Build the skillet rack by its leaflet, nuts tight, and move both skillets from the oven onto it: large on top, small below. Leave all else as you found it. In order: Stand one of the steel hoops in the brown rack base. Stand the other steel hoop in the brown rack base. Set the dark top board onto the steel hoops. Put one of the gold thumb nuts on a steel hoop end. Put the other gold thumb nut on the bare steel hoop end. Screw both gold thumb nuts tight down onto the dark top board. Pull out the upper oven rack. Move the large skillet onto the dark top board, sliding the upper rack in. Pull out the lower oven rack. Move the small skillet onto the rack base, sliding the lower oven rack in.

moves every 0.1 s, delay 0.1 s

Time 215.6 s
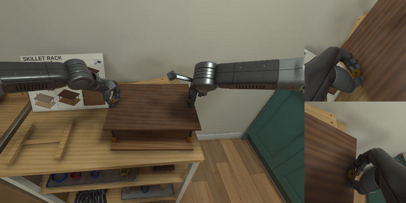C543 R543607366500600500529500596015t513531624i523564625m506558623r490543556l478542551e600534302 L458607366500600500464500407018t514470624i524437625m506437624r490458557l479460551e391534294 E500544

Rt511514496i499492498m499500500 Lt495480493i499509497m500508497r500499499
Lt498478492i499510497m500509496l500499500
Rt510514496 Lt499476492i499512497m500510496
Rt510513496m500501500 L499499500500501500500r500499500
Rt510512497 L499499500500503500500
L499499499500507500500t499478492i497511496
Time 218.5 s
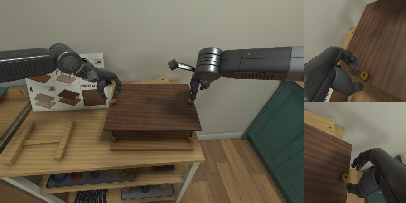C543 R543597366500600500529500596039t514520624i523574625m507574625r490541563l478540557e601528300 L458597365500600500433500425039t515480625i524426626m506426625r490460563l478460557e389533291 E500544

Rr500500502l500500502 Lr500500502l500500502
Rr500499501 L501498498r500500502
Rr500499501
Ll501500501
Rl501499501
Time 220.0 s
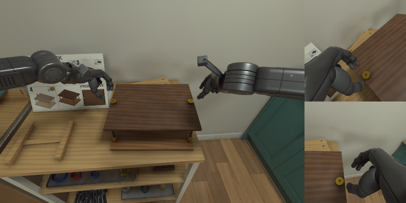C543 R552590362462586534553491584039t514520624i523574625m507574625r490540566l479539560e623539282 L452592363534594505481512403039t515480625i524426626m506426625r490460566l479461559e379535280 E500544

R515490491511511522500 L490493494500477483500
R515490491511511523500 L490493494500476483500
R514491492510510520500 L490493494500476483500
R512493493508508517500 L491493494501477483500
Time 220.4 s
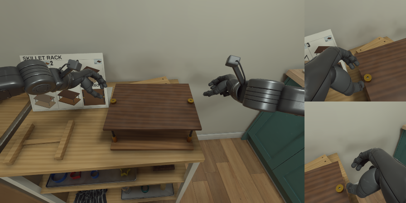C543 R557586360447568550566496575039t514520624i523574625m507574625r490540566l479539560e630545271 L449589362549585517512513402039t515480625i524426626m506426625r490460566l479461559e374539273 E500544

R507495496505505511500 L491493493502476483500
L491493493503477484500
L491493494503476484500
L491494495503477483500
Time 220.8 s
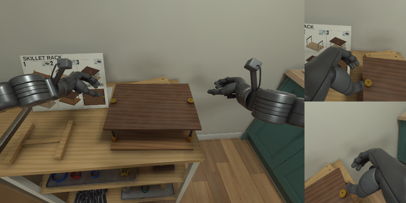C543 R559584359442557558571500571039t514520624i523574625m507574625r490540566l479539560e632547268 L446586360559570541550509414039t515480625i524426626m506426625r490460566l479461559e370546268 E500544

L493494495503478484500e500505500
L494495495503481487500
L497496497502489492500
L499498498500496497500
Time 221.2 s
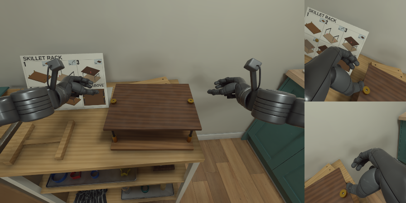C543 R559584359442558558571500571039t514520624i523574625m507574625r490540566l479539560e632547268 L443584359558558558570501429039t515480625i524426626m506426625r490460566l479461559e370548268 E500544

L500499499
hold
L500500500500500500500
hold
hold
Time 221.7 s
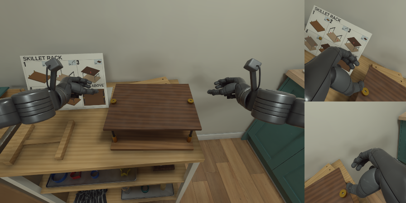C543 R559584359442558557571500571039t514520624i523574625m507574625r490540566l479539560e632547268 L443584359558557558571500429039t515480625i524426626m506426625r490460566l479461559e370548268 E500544

hold
hold
L500500500
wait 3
E508496
E531488
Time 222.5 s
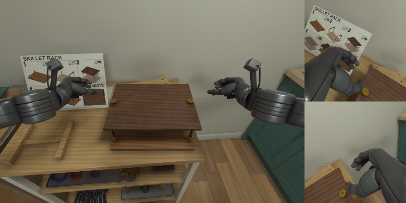C543 R560584359442558558571500570039t514520624i523574625m507574625r490540566l479539560e632547267 L444584360558557558570500429039t515480625i524426626m506426625r490460566l479461559e371548269 E500543

E564475
E596464
E614458
E613458
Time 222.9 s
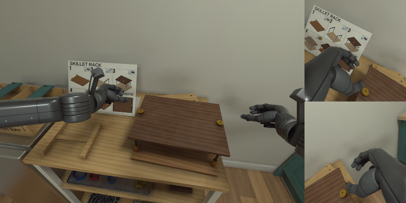C534 R606587324469558576593500537039t514520624i523574625m507574625r490540566l479539560e636550211 L499587370576557531537500407039t515480625i524426626m506426625r490460566l479461559e396551315 E523535

E593465
E558478
hold
hold
